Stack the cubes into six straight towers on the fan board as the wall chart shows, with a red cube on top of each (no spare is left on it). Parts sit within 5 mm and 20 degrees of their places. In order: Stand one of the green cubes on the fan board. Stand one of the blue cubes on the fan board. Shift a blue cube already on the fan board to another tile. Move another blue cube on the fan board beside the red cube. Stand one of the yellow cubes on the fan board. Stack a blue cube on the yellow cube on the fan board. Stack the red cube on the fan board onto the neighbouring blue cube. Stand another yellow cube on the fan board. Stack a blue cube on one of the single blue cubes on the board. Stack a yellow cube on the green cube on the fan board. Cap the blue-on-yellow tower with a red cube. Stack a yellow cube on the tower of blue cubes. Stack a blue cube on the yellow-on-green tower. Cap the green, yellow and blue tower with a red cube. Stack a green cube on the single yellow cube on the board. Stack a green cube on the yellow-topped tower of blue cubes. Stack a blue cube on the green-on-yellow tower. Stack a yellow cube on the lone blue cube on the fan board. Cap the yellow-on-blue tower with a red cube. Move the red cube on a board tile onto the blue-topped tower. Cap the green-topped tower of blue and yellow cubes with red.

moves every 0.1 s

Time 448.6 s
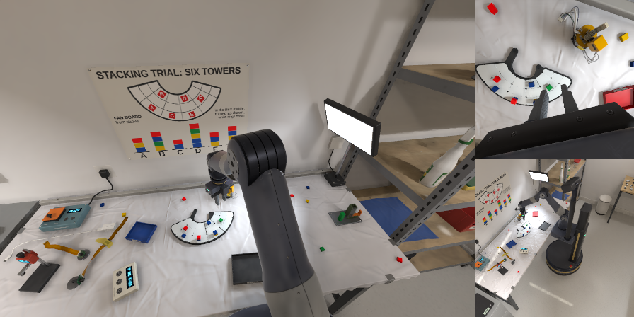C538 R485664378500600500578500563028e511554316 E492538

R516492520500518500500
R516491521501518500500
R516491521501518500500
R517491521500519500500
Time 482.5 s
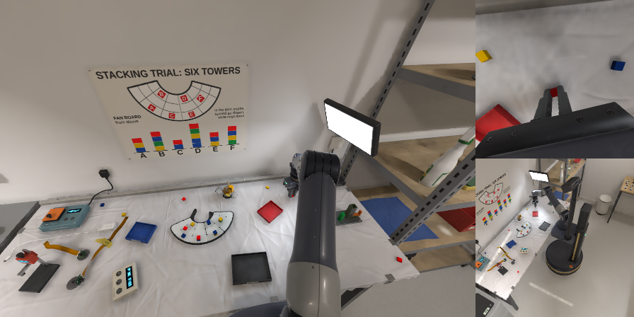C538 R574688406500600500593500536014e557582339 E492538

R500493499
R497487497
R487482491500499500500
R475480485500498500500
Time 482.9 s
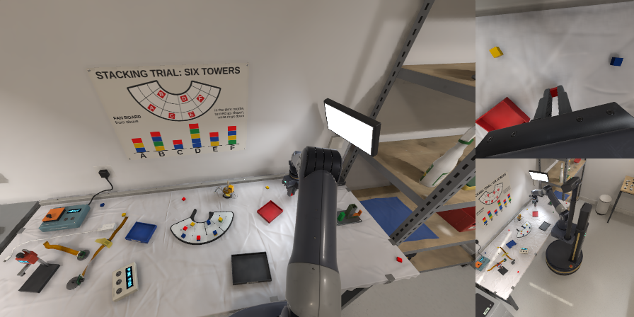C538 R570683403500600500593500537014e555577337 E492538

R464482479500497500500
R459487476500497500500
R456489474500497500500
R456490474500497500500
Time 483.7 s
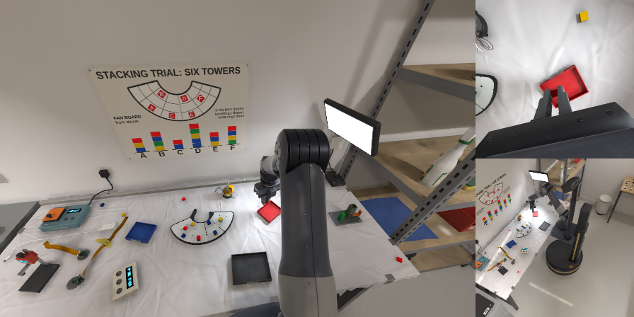C538 R533674382501600500589499545014e536556324 E492538

R456494473500497501500
R456494473500497501500
R456495474500497500500
R455496474500497500500
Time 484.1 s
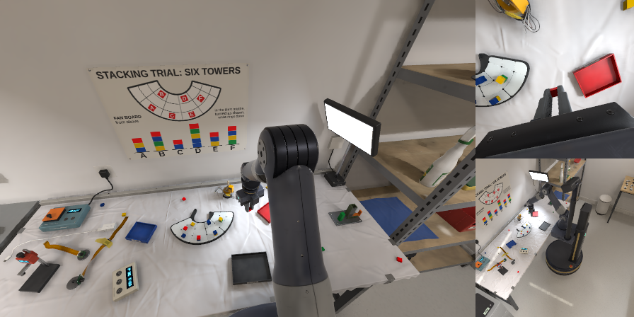C538 R513672371501600501587499549014e526551317 E492538

R455497473499497501500
R456498473499497501500
R456499474500497501500
R457499475500497501500
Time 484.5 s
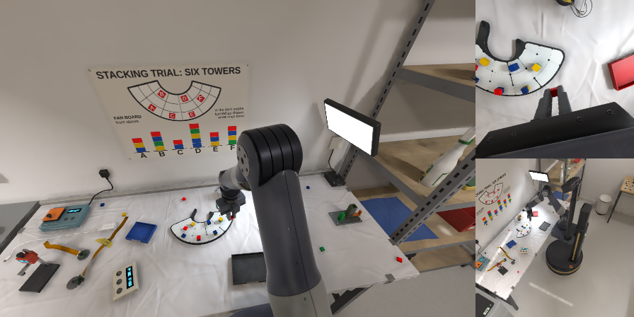C538 R494672360500600501585499553014e516548311 E492538

R459499475500497500500
R464500478500498500500
R474500484499498501500
R484500490
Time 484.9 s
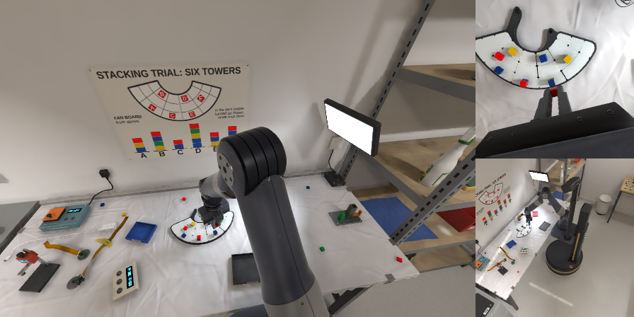C538 R480672352500600500583500556014e508548306 E492538

R493500496
hold
hold
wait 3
R502499500
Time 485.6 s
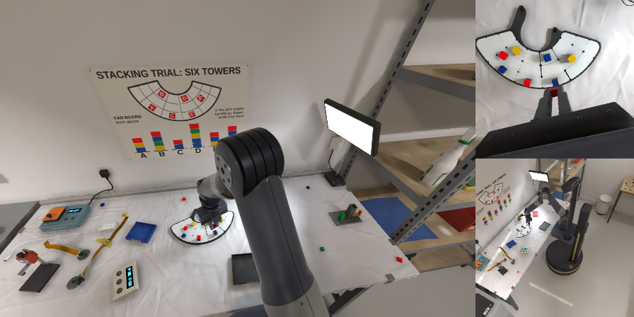C538 R479672351500600500583500556014e507548306 E492538

hold
R502499499
hold
hold
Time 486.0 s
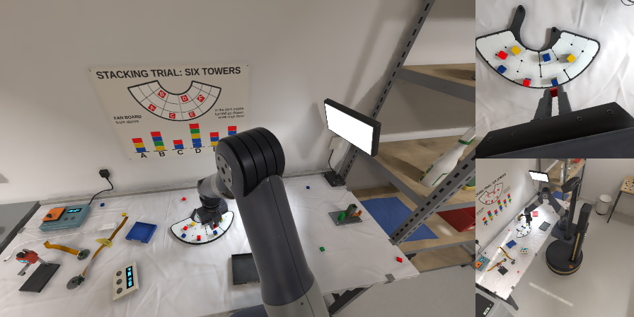C538 R479672351500600500583500556014e507548306 E492538

R501506500
R500513500
R500517500501499500500
R501518499
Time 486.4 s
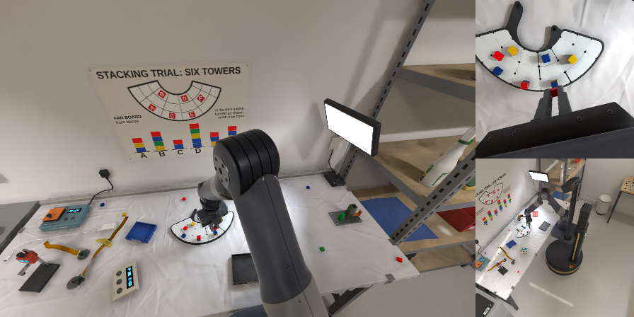C538 R479676352500600500583500556014e506550309 E492538

R501514499
R501508500
R501505500
R501503500
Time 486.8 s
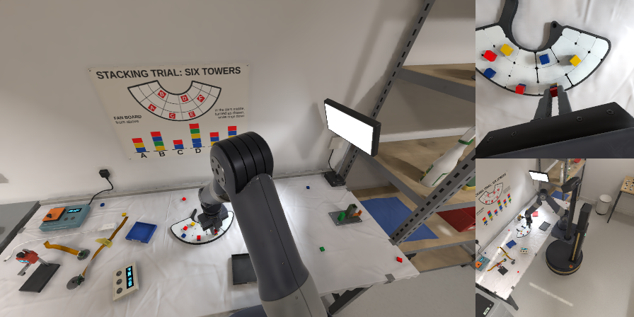C538 R479681352500600500582500557014e504553311 E492538

hold
R500500499500500500514
hold
hold
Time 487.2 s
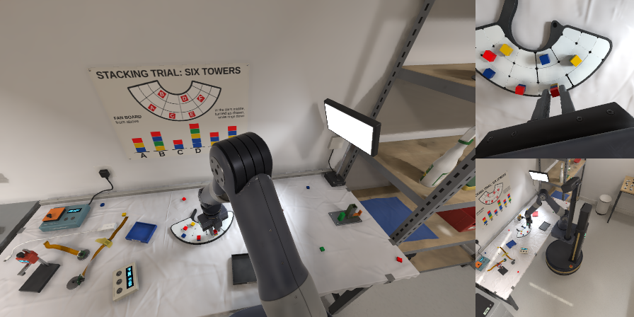C538 R479682351500600500582500557025e504553311 E492538

hold
hold
hold
R501492500
R503484501
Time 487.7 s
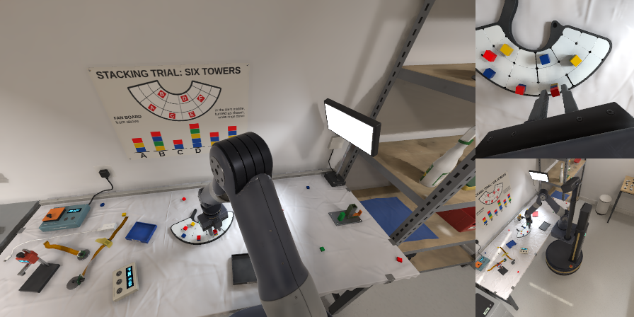C538 R479681351500600500582500557028e504552311 E492538

R511479510500501500500
R521478521
R531483532500501500500
R537492537500502500500
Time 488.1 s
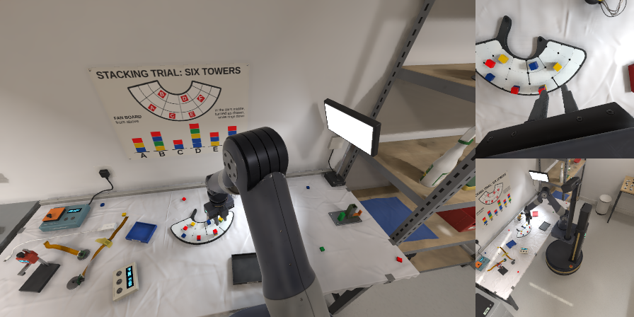C538 R487672360500600500583500555028e511550311 E492538

R539497540
R539498541500502500500
R539499540
R539501540501502500500
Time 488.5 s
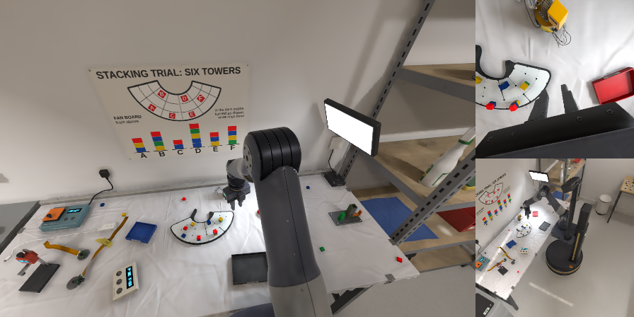C538 R504672378500600500585501553028e520554320 E492538

R539502540
R539503539500502499500
R539504539
R538504539501502500500
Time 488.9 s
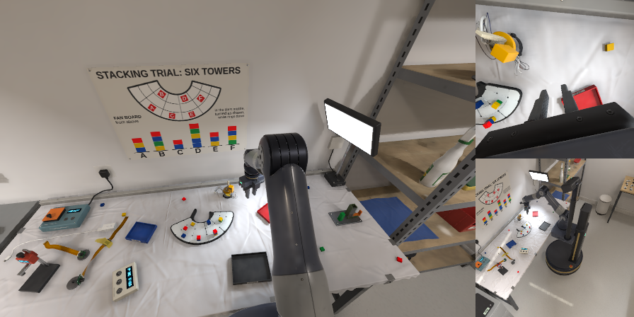C538 R521673395500600499586500551028e528563329 E492538

R538505539501502500500
R538507539
R536508537501501500500
R533507533501502500500
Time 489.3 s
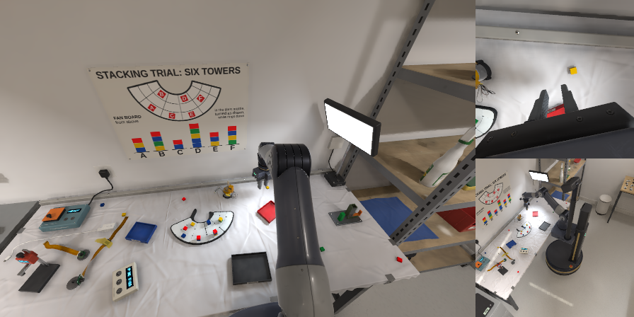C538 R537676413500600500587501549028e537577339 E492538

R524505525
R514504515
R507501507
hold
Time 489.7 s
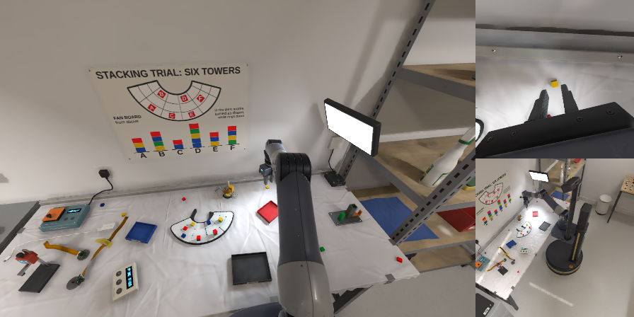C538 R544678420500600500588500548028e541586343 E492538

R500499499
hold
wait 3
R499499499
hold
